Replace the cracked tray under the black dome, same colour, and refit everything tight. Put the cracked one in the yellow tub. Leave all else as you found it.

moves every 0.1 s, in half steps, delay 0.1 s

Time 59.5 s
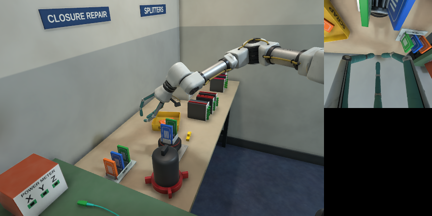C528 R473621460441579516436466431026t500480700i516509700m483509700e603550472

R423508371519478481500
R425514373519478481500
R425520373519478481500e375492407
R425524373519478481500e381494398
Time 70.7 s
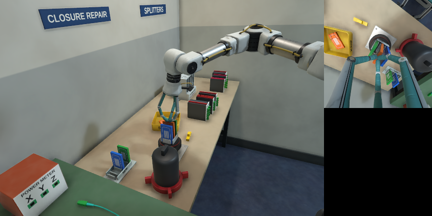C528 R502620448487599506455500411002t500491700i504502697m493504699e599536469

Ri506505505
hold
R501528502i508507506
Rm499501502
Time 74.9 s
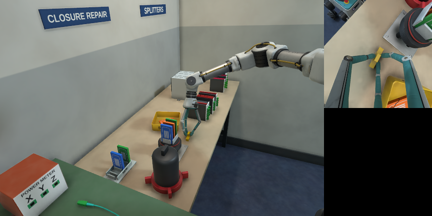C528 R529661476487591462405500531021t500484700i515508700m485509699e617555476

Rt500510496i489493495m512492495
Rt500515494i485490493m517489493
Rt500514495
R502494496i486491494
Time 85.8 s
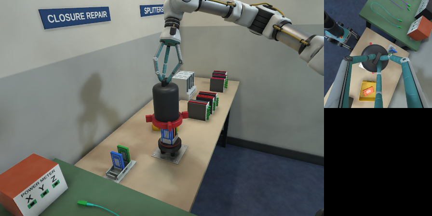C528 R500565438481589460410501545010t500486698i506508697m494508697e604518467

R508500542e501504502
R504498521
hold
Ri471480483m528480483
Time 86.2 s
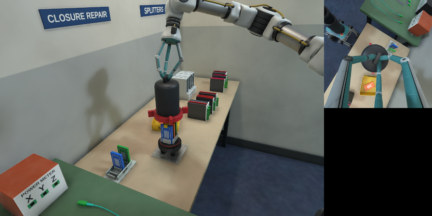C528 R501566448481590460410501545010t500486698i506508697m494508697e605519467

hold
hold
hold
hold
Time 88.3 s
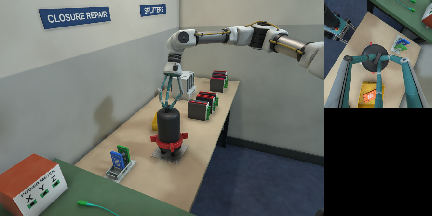C528 R501602447481590460410500545010t500487698i506508697m495508697e607534472

R502530496
R502530496
R502528496
Re496508500
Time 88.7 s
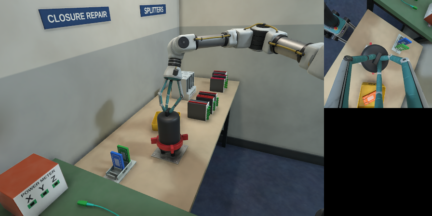C528 R501607448480590460411500545009t500487698i505509697m495509697e607536473

hold
hold
hold
R500522493
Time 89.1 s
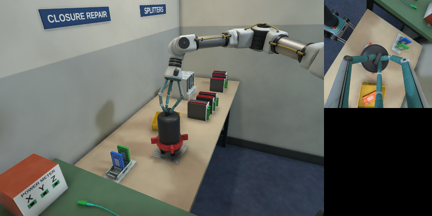C528 R501607448480590460411500545009t500487697i505509697m496509696e607536472

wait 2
R501512494t500533486i467475479m532475480
R500506493t500529488i470478482m529478483
R500502493t500510496i489492495m511492495
R500502493t500499500i501500500m499500500
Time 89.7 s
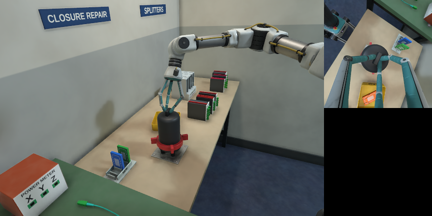C528 R501607448480590460411500545009t500487697i505509697m496509696e607536472

R500500493t500499500i501501500m499501500
R503494493t500499500i502501500m499501500
R507470496503504501500t500498500i502500500m498501500
R516444502504510502500t500498500i503500500
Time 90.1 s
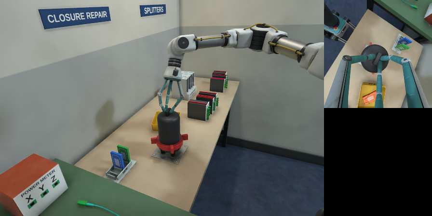C528 R501607448481590460411500545014t500485698i507511697m494511697e607536472

R549438521505520504500e577476517
R588452543505530508500t500501500
R616488558507538510500t500500501i504501501m496500501
R621524562507542510500t500498502i505497503m494497503
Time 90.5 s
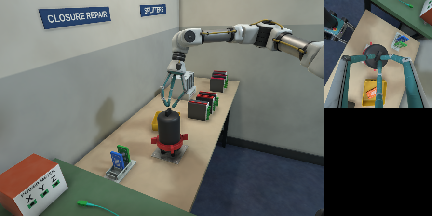C528 R506600450476590464415498552017t500483698i509511697m492511697e616532474

R597568547508542509500t500501502i502497503m497496503
R565606527508544509500t500503501
R532632505508542509500t500505500i496497500m503497500e567550504
R511642491508538509500t500502500i499499500m501499500e534546502
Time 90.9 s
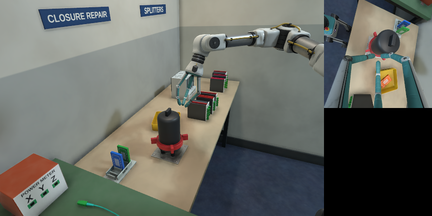C528 R521608460464590475429491570018t500484700i513508700m488508700e639539478

R500634486507534510500t500511496i486491494m514492494e513540501
R496622483505528508500t500502500i498499500m502499500
R497590485504522507500t500510497i487493495m512493495
R500560488503514505500t500519492i476486487m524486488
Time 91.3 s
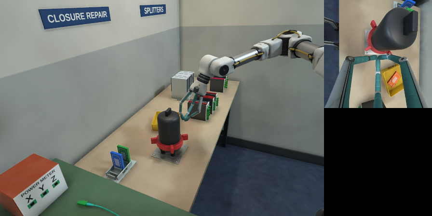C528 R522629460456589486444485582000t500492698i505503697m495503697e643545478

R499532491t500498501i504502501m497502501
R501516494501504502500i505503502m495503502
Rt500495502i505503502
hold
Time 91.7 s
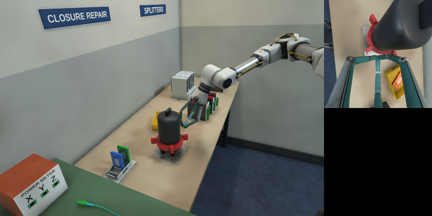C528 R521637459454588490450483585003t500492698i507503698m494503698e643548478

Rm499501501
hold
hold
R498520497501500502500
R496540493501502502500
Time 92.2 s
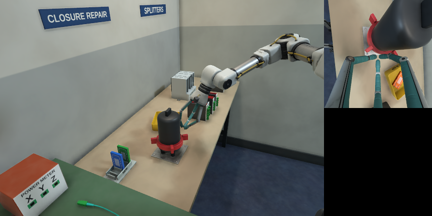C528 R521637459454588490450483585009t500489699i509505699m490505700e643548478

R501554483503506501500
R506550470504510500500
R515536450507516500500
R518518431510522501500
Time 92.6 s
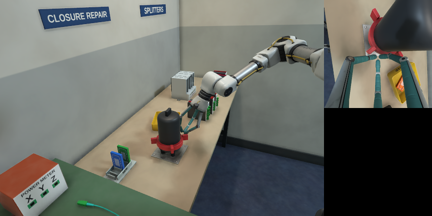C528 R522645457454588493453482586009t500489699i509505699m491505700e641551478

R513506413510528501500e474518500
R502498401512532500500t500499501
R487496396512536500500
R473494396513536501500
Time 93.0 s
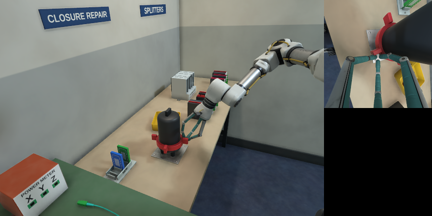C528 R523647446454589505466477591008t500491699i509505699m491505700e637554478

R456496402513538501500t500498501
R441496409513536499500t500498501e349522469
R428498423512538497500e337516455
R417498435514536496500e337510444
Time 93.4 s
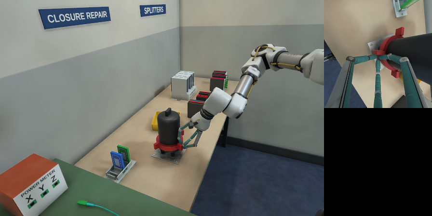C528 R517647433457588520484471594009t500489700i508507699m491505700e617558476

R408498450514538496500t500501499i502498501e346508435
R405496464514536496500i503498501e363508432
R413496480512532497500e387506435
R429492489509526496500i504498501e416502447
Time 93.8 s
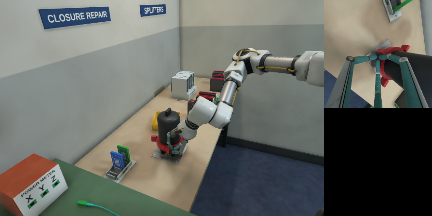C528 R503647426464587534502464593007t500490699i507505699m491505700e592560466

R467476493504512500500i504499501e464490478
R506456494499498503500i504500501
R554446498493482504500
R590448506489470505500
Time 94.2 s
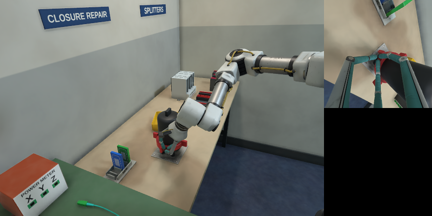C528 R498645425468586539508462592008t500490699i510504700m491505700e583559461

R611464524486462504500i499501500e660478582
R615478545484458505500i498501500e692484578
R608490571484456505500e713484567
R594494589484454505500
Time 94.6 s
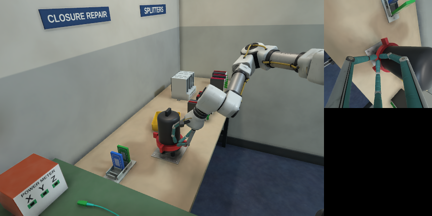C528 R513638429459588524490469595009t500490699i510505700m491505700e603555472

R570496607485454503500
R545496621485454503500
R514496629484454501500
R489496631484454501500
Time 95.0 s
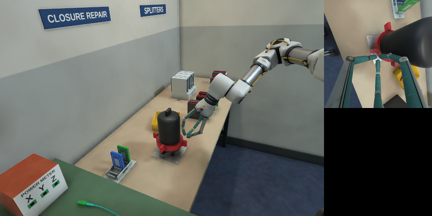C528 R524638445454588506467476592009t500490699i509505700m491505700e635553478

R459496624484454501500e514472500
R436496615484456501500e458474501
R414494596484456501500e416476499
R405494574484458501500
